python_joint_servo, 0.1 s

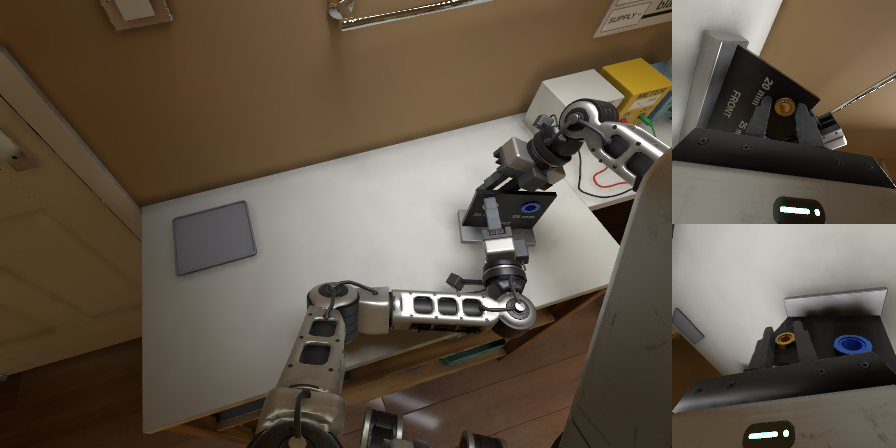R joints 93 8 -100 44 -57 75 22, 579 -2 98, -7 43 -90, 14 -89 -44, 27. L joints 50 8 -84 93 -39 -90 19, 542 -7 94, 99 15 0, -5 34 94, 35. Torso joints 296. Base. Camera 84 174 690, 52 15 -84, 22 -98 -4
right.servo_j([1.631, 0.132, -1.749, 0.759, -0.989, 1.308, 0.392])
right.gripper.move(0.027)
left.servo_j([0.877, 0.146, -1.463, 1.620, -0.683, -1.575, 0.331])
left.gripper.move(0.035)
torso.move(0.296)
base.move(0.000, 0.000, 0.000)

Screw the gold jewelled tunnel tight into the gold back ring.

right.servo_j([1.630, 0.131, -1.748, 0.757, -0.988, 1.308, 0.391])
right.gripper.move(0.001)
left.servo_j([0.870, 0.142, -1.454, 1.615, -0.690, -1.569, 0.361])
left.gripper.move(0.000)
